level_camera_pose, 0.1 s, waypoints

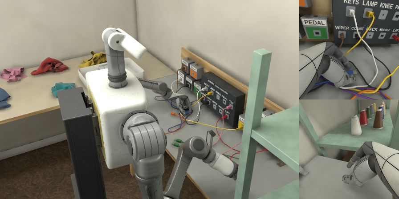R 336 994 1039, 59 71 40, 56 0 -83, 12, tips 15 31 134, 17 71 135, 7 47 80, -11 43 71. L 181 1100 1659, 36 77 -53, -83 0 -56, 10, tips 16 -33 134, 16 -71 135, 7 -47 80, -10 -43 72. Base. Camera 1916, -2 52 86, 100 4 0
R584749510559571540556500417012t500500500i500500500m500500500r500500500 L545775665536577447417500444010t500500500i500500500m500500500r500500500 B500500500

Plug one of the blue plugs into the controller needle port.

R584748510558571539556500417012t500500499i500500501r500500499 L545775665535577447416500445012t500503499r499499500
